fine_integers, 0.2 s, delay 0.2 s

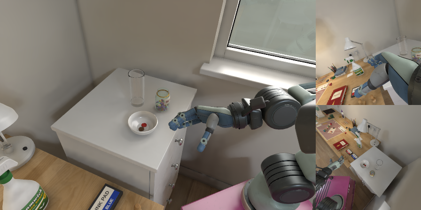R 355 308 1092, -30 86 -41, 94 33 0, 78, tips 13 -6 105, 18 85 106, 3 85 105, -11 85 102, -24 85 88. Camera 86 501 1465, 69 -30 -66, -37 -93 4
35534,30774,109244,-12052,-17034,-7833,7788,1260,-569,10458,1773,8455,10552,334,8502,10524,-1051,8491,10220,-2368,8477,8754

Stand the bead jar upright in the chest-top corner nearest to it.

43553,28814,107504,-15422,-17012,-7217,7809,1263,-602,10450,1772,8474,10547,330,8498,10525,-1056,8489,10218,-2366,8484,8777
